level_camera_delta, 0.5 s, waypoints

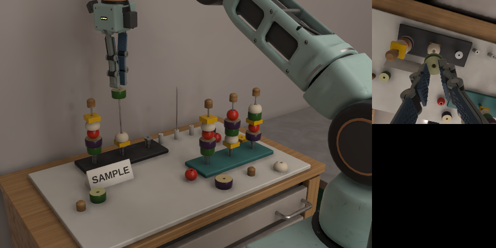R -169 281 1002, -2 100 1, 40 0 91, 19. Base. Camera 517, 0 37 93, 100 0 0

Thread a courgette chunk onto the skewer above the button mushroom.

R500529500 B500500500
